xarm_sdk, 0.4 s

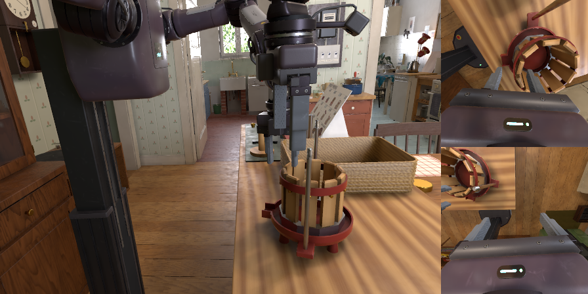R 392 -351 336, 0 0 -100, 0 -100 0, 110. L 436 -103 190, 4 -2 -100, 85 -52 4, 54. Base. Camera 301 -756 447, -3 95 -31, 100 1 -6
right.set_servo_cartesian([392.3, -351.2, 336.2, 180.0, 0.1, 0.0])
right.set_gripper_position(850)
left.set_servo_cartesian([436.1, -103.5, 190.1, 177.8, -0.3, 58.5])
left.set_gripper_position(416)
base.move(0.0, 0.0, 0.0)

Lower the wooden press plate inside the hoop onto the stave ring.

right.set_servo_cartesian([392.3, -351.3, 336.3, 179.9, 0.1, 0.0])
left.set_servo_cartesian([437.5, -80.9, 209.9, 177.8, -0.3, 58.5])
base.move(-0.1, 0.3, 0.0)
